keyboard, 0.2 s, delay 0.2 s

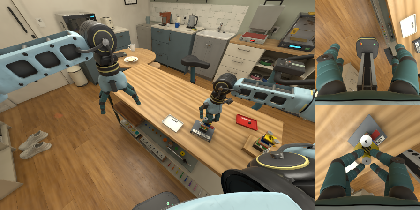R 261 462 352, 0 100 1, 20 0 -98, 11, tips 19 -15 131, 19 13 130, -19 14 130, -19 -14 130. L -143 294 297, 0 100 0, 94 0 35, 112, tips 19 66 131, 19 -66 131, -19 -66 131, -19 66 131. Base. Camera 606, 0 71 70, 100 0 0

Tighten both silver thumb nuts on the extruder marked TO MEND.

R> d25 w3 z5
